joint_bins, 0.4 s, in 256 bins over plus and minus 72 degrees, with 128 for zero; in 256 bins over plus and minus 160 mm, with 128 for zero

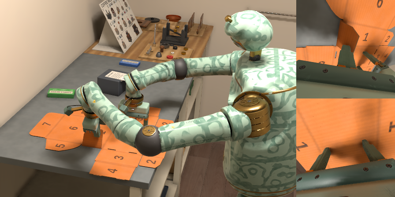R joints 85 12 -78 85 115 -121 22, 512 -20 875, 0 -1 -100, 100 1 0, 84. L joints 86 28 -67 71 122 -101 71, 612 118 922, 1 -42 -91, 0 -91 42, 0. Torso joints 255. Base. Camera 146 1577 1781, 17 -89 -42, -97 -22 5

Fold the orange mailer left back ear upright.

128 128 128 128 128 128 128 195 122 119 126 123 117 137 126 0 128 128 128 128
